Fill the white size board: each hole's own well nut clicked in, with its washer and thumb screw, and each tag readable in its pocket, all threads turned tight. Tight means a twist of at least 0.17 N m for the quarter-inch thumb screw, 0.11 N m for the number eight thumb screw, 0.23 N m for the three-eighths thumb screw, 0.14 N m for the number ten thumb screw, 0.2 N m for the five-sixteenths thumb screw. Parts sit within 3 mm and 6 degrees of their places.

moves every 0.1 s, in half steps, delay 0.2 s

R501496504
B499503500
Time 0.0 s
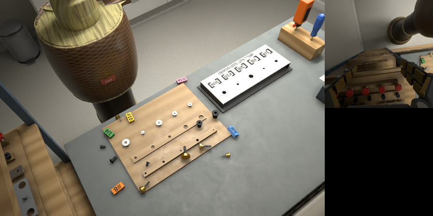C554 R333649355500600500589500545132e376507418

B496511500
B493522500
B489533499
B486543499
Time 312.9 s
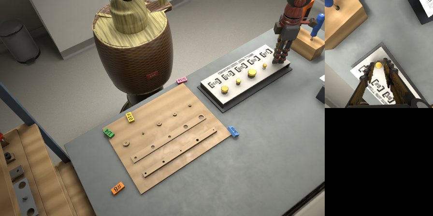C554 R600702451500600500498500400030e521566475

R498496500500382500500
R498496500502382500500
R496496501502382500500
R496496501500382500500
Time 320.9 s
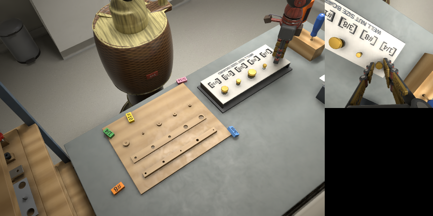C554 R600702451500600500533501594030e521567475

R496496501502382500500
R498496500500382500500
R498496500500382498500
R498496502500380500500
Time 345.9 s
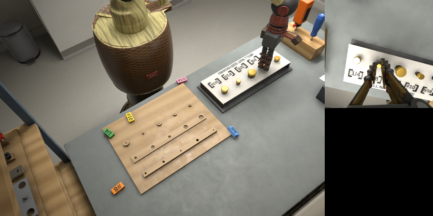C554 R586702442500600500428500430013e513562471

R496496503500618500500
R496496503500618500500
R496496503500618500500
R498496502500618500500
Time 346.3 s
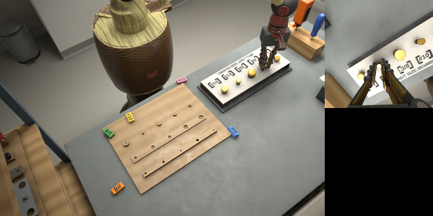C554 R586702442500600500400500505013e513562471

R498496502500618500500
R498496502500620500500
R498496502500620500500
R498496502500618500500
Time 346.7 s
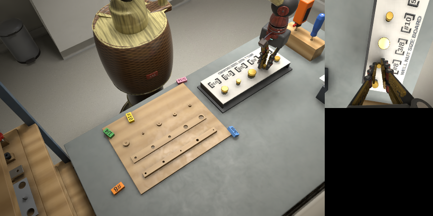C554 R585702442500600500435500576013e513562471

R498496502500618500500
R498496502500618498500
R498496502500618498500
R500496502500618498500
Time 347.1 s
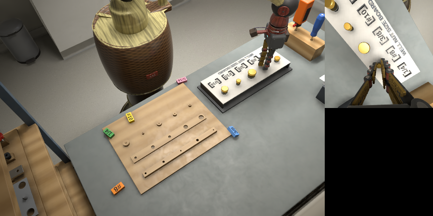C554 R585702442499600500513500599013e513562471

R500496502500620500500
R500496502500620500500
R500496502500618500500
R500496500498618500500
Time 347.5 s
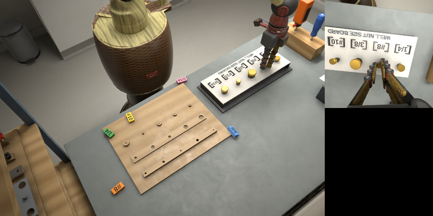C554 R585702442500600500582500558013e513562471

R500494500498618500500
R500494500498618498500
R498494500500618498500
R498494500500620498500
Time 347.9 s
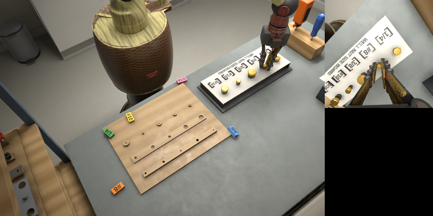C554 R585702442499600500598501480013e513562471

R498494500500620500500
R498494500498618500500
R498494500498618500500
R498494500498612500510
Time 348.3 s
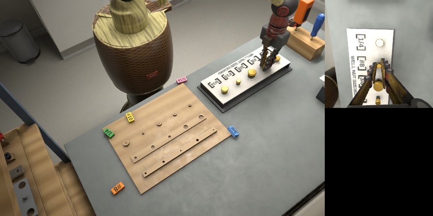C554 R586702442500600500551500414013e513562471

R498494500500580500509
R498494500500542500500
Re513496494
R496496503498496500500
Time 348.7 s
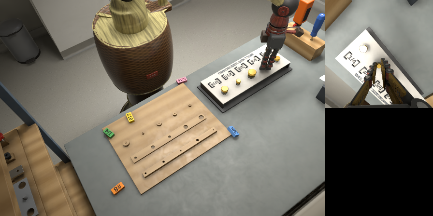C554 R586703442500600500488500401014e513562471

R496498503500454500500
R496498503500412500500
R496496501500388500500
R496496501500382500500
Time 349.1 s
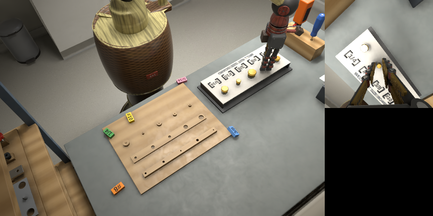C554 R586702442500600500504500400022e514561471

R498496500502380500500
R498496500502380500500
R496496501500382500500
R496496501500382500500
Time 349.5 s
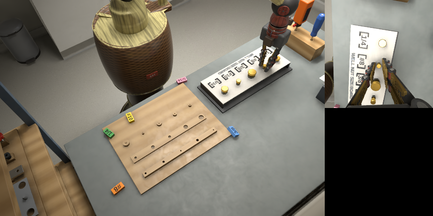C554 R586702442500600500576500435022e514561471

R496496501500382500500
R498496500502382500500
R498496500502382500500
R498496500500382500500
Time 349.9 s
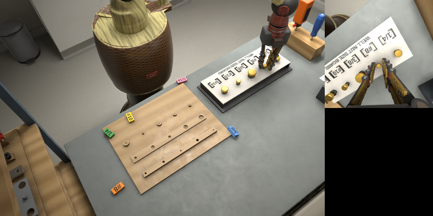C554 R586702442500600500599500512022e513561471

R496496501500382500500
R496496503500382500500
R496496503500382500500
R498496500500380500500
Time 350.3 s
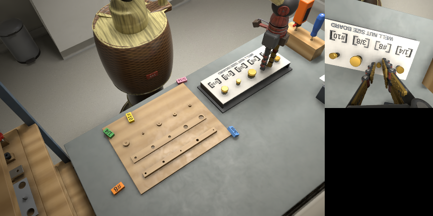C554 R586702442500600500559500581022e513561471

R498496500500380500500
R498496500502382500500
R498496500502382500500
R496496501500382500500
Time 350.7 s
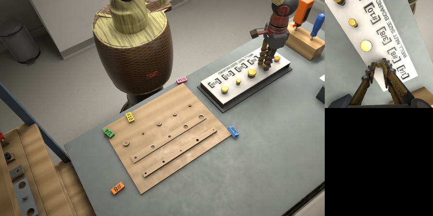C554 R586702442500600500480500598022e513561471

R496496501500382498500
R496496503500382500500
R498496500500382500500
R498496502500382500500
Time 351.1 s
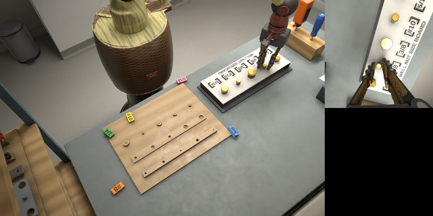C554 R585702442500600500415500552022e513561471

R498498500500382500500
R496496501500382500500
R498496500502380500500
R498496500502388500478
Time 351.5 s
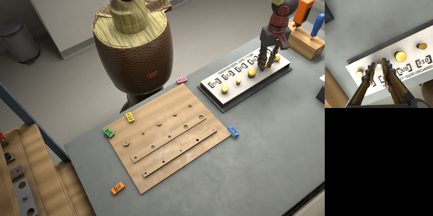C554 R586702442500600499404499473022e513561471

R498496500500420500500
R496496503500458498500
R496496503
R496498501500496500500
